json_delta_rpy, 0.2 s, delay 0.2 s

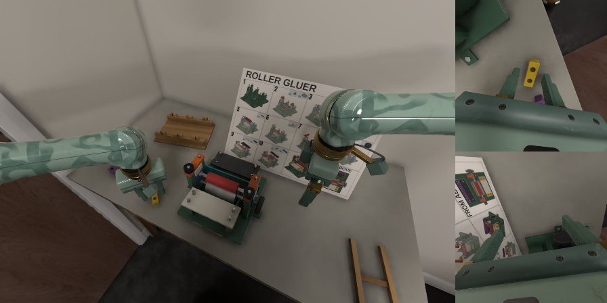R 421 -203 132, 0 0 -100, -90 43 0, 110. L 446 220 30, 0 0 -100, -39 92 0, 41. Base. Head 0 49. Camera 167 0 535, 66 0 -75, 0 -100 0

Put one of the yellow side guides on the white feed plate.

{"left": {"position": {"x": 0.1, "y": 0.0, "z": -2.8}}}
